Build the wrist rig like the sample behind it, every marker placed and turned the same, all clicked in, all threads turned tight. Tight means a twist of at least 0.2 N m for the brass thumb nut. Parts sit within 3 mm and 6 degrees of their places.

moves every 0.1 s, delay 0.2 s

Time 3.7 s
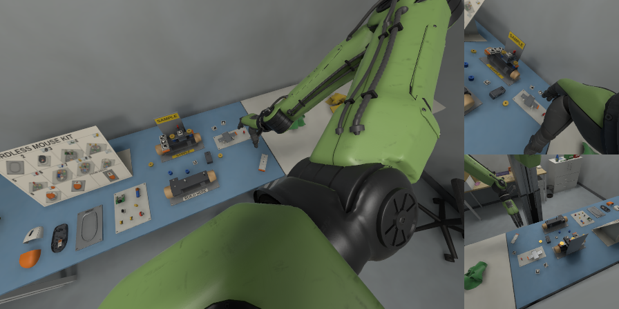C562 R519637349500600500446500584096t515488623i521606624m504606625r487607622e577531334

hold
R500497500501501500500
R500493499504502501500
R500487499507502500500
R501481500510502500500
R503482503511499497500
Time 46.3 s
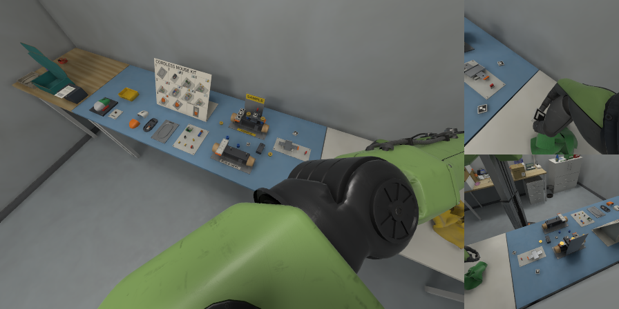C562 R659661335482597484527520594012t515528624i515565625m507545563r490543556e613569288

R497499503 B465502465
B477501476
R497500504 B490501491
R496500505 B498501503
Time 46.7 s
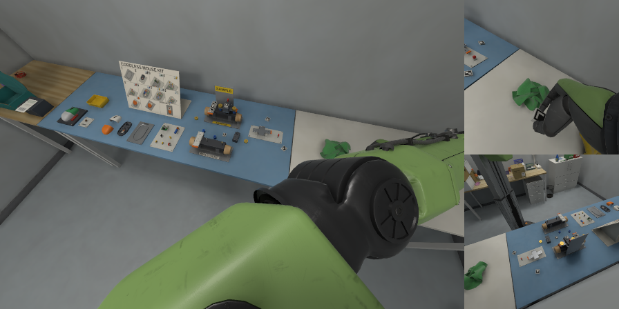C561 R659661336482597485527520594012t515528624i515565625m507545563r490543556e614569287

B501501512
B500501522
B500501532
R500499499 B500501541
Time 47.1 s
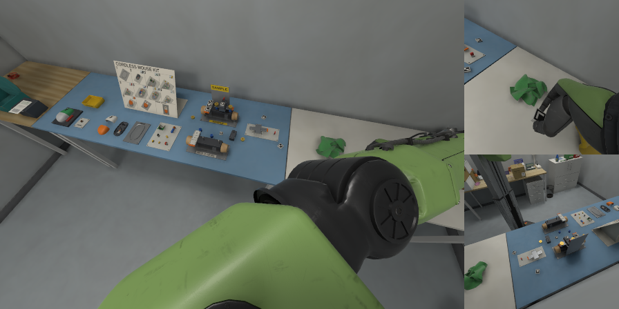C562 R659661336482597484527520594012t515528624i515565625m507545563r490543556e614569287

B500501549
B500501558
B500501566
R499499501 B500501571
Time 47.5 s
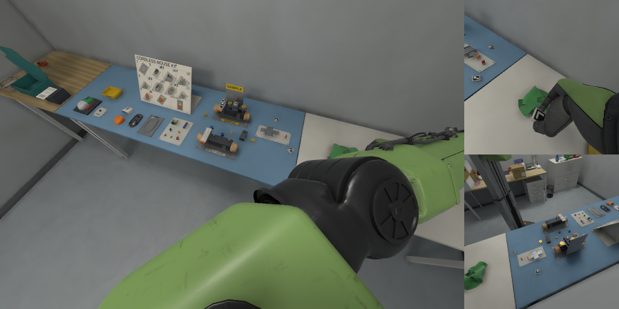C561 R659661336482597484527520594012t515528624i515565625m507545563r490543556e612569291

R499499500 B499501576
Rt501519494 B499501580
B500501583
B500501585
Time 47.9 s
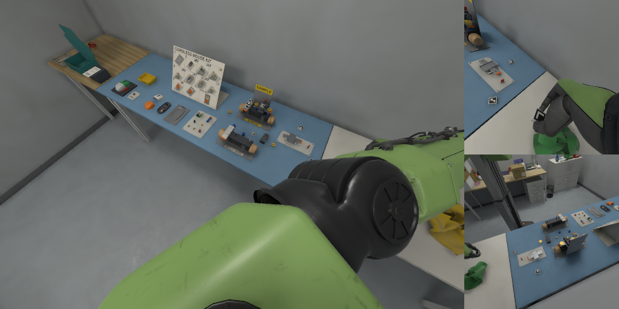C562 R659661336482597484527520594012t515528624i515565625m507545563r490543556e611569291

R499500501 B499501584
B499501584
B500501583
B500501579
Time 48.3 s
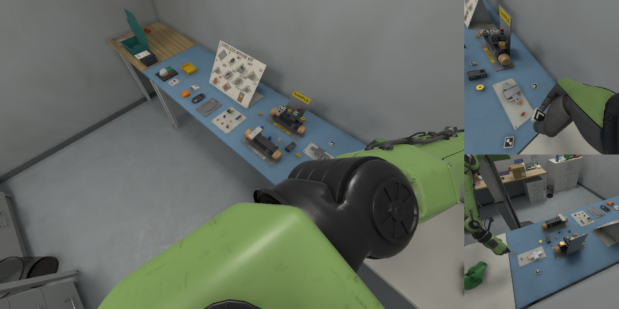C562 R659661336482597484527520594012t515528624i515565625m507545563r490543556e613569288

B499501573
B499501568
B499501563
B499501555
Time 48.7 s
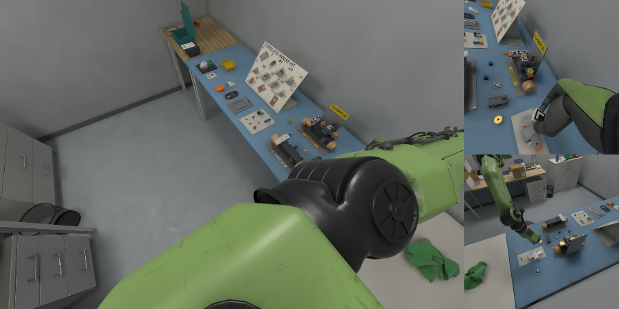C562 R659661336482597484527520594012t515528624i515565625m507545563r490543556e614569288

R500499499 B499501547
B499501538
R501500498 B499501528
B499501518
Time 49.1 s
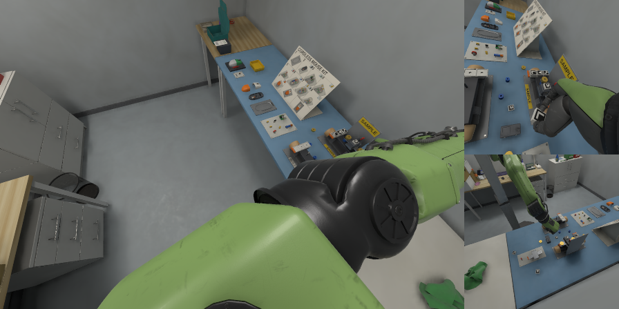C562 R659661336482597484527520594012t515528624i515565625m507545563r490543556e613569289

R501500498 B500501509
hold
hold
R494502503500498500500 B500500500
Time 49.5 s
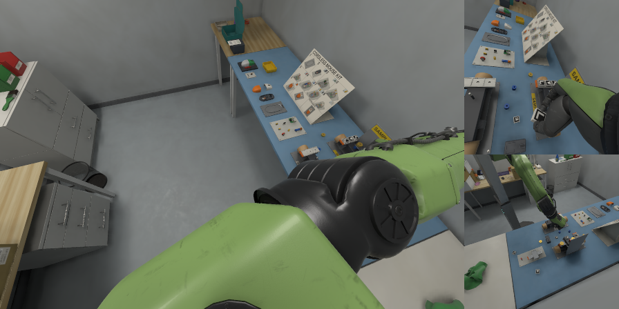C562 R659661336482597484527520594012t515528624i515565625m507545563r490543556e613569288

R488504505500495500500
R479508510500492500500
R472510515501489500500
R465512518502486500500
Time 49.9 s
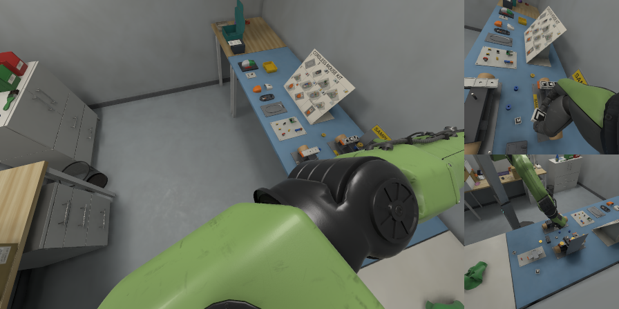C562 R656663337482597483523521595012t515528624i515565625m507545563r490543556e613568289

R460513519502485500500
R457512519502485500500
R456510518502484500500
R455509515502484499500
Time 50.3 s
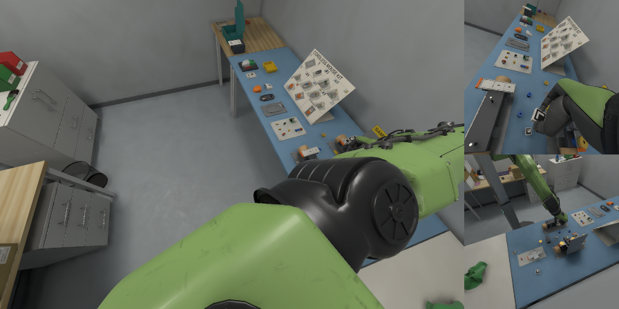C562 R641668345486597482503518598012t515528624i515565625m507545563r490543556e612567292

R454508514503484499500
R453507513503484500500
R454505511504485500500
R456505509505487499500
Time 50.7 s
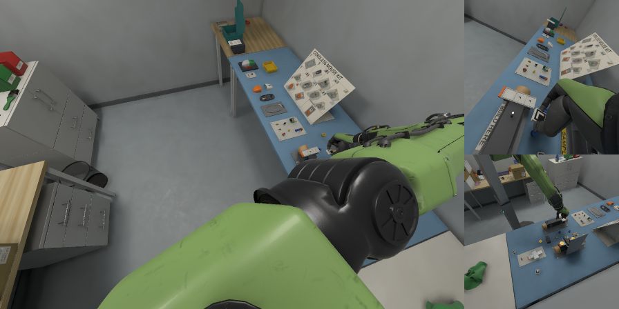C562 R623672351491598483481515597012t515528624i515565625m507545563r490543556e611566296

R461506506506490498500
R474509503506495498500
R486510500505500498500
R495509499504503499500
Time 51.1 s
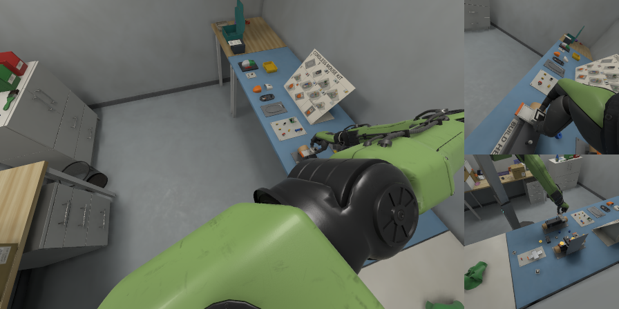C562 R607674355495599488466510593012t515528624i515565625m507545563r490543556e611566297

R498508499504504499500
R500506499503504499500
R500505499502503500500
hold
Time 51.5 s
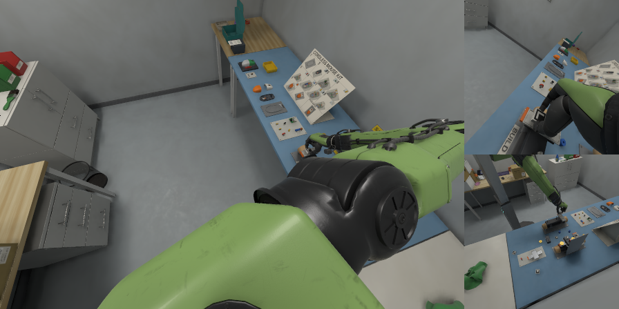C562 R603678355498600495469504595012t515528624i515565625m507545563r490543556e611571292

hold
hold
hold
hold
R497503500501500499500
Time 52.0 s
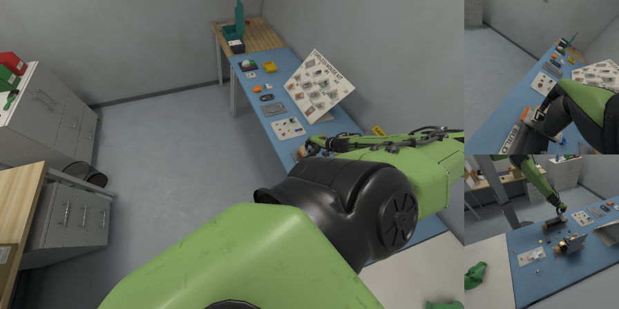C562 R604679355498600496470503595012t515528624i515565625m507545563r490543556e611572291

R495505501503500498500
R495505501
R497504500503500499500
R498503500
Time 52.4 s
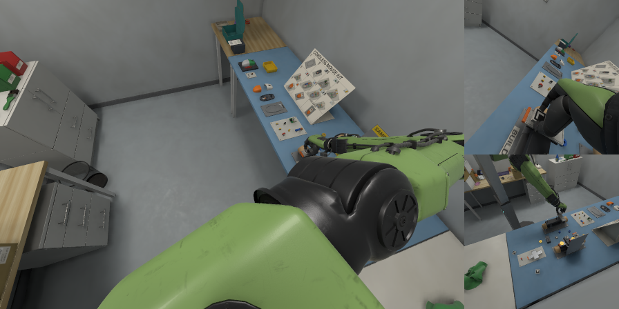C562 R602680355499600499470501596012t515528624i515565625m507545563r490543556e611574290

R499503499
hold
hold
hold
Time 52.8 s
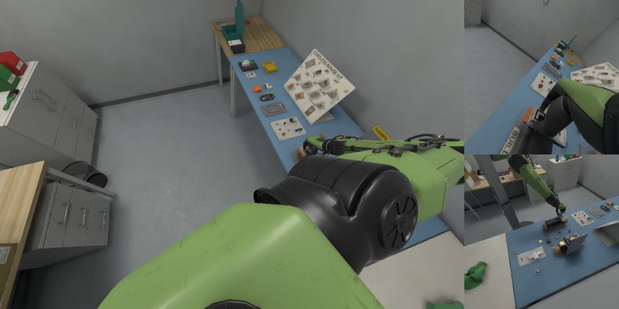C562 R602682355500600501470499595012t515528624i515565625m507545563r490543556e611576288

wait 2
R500500500501500500500
R501501500
R501502500
R500502500501501499500
R500503499501501499500
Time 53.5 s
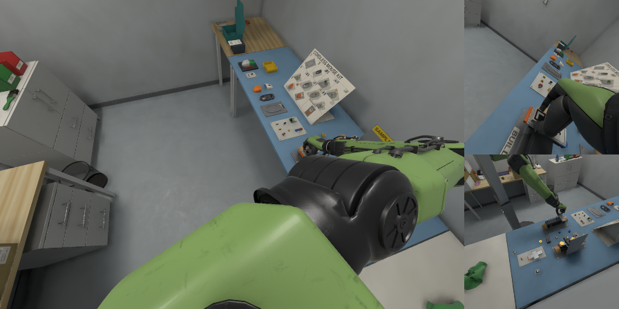C562 R602682355500600501470499595012t515528624i515565625m507545563r490543556e611577288

R500503499
R500502500501500500500
R500501500
hold
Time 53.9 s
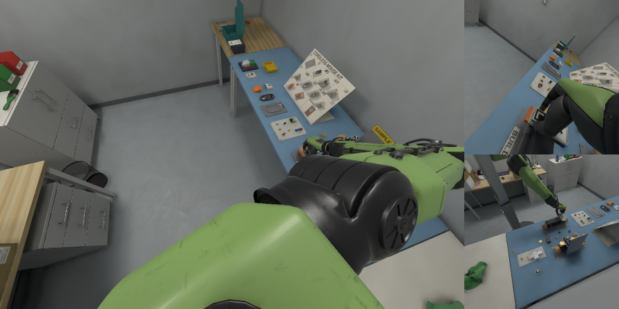C562 R602683355500600503471498596012t515528624i515565625m507545563r490543556e611578287

hold
hold
R500500500
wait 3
Rt501512497i502488497
Rt500502500i500498500
Rt500499500i500501500
Rt500498500i500502500
Rt500497500i500503500
Rt500494500i500506500m500500502r500499502
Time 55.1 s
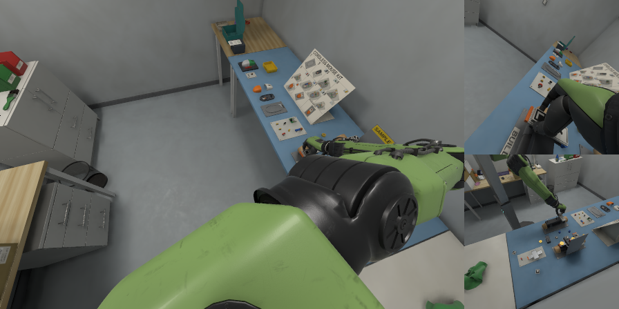C562 R602683355500600503471497596015t515526624i515567626m507545563r490543556e611579287

Ri500506500m500499505r500499505
Rm500500506r500499505
Rm500500506r500499505
Rm500500505r500499505
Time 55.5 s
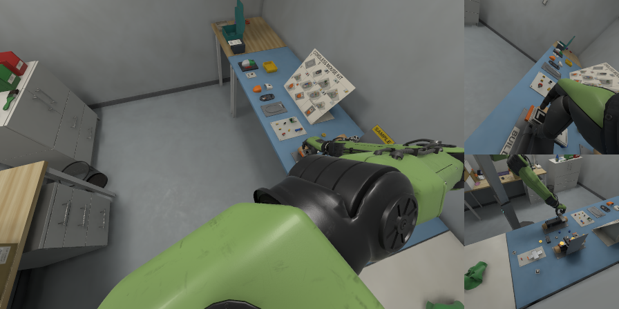C562 R602683355500600503471497596023t514520624i515573626m507544568r490542560e611579286

R500498500500499500500m500499504r500499504
R501493501498497500500r500499503
R501487502496496500500
R500481504493495501500m499500501
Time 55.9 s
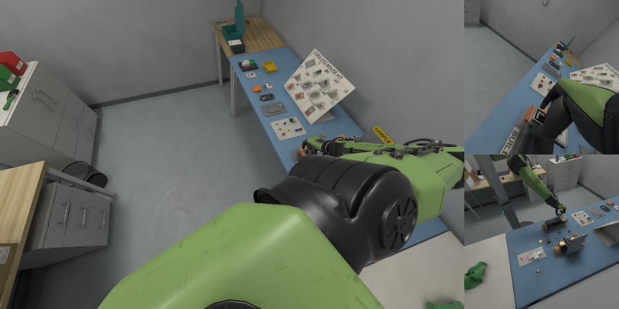C562 R602683355500600502470498595024t514520624i515574626m507544573r490541565e611578287

R498481508493498501500t500499500i500501500
R496486514496507499500m500500501
R496491517500515497500t501499500
R496493517503519496500
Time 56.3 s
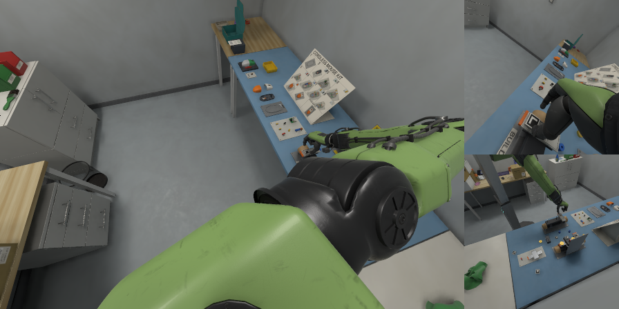C562 R602676358500600494467505594024t514519624i515574626m506543574r490540566e611569295

R497494516504519496500
R497494515505518497500
R498492514506518497500
R498490512507518497500
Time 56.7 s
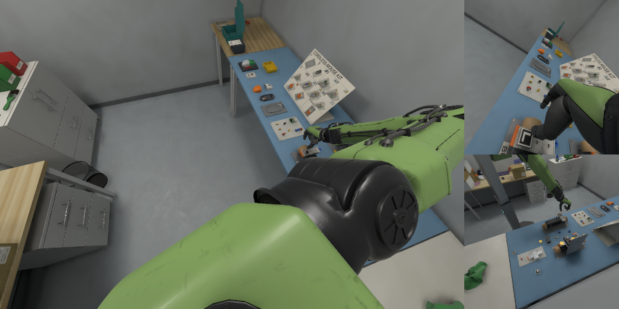C562 R601672366504600498496502600025t515519624i515575626m506543574r490540566e609565300

R498488511508518497500
R498486510509518497500
R498484508509517497500
R498483507509517498500
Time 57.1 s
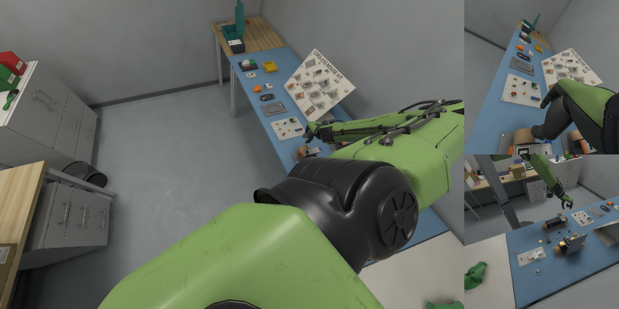C562 R600668371509599508522491597025t515519624i515575626m506543574r490540566e609564302

R499482506510517498500e499499502
R499481505511516498500e499499501
R499479503511516498500e498497504
R499477502512515498500
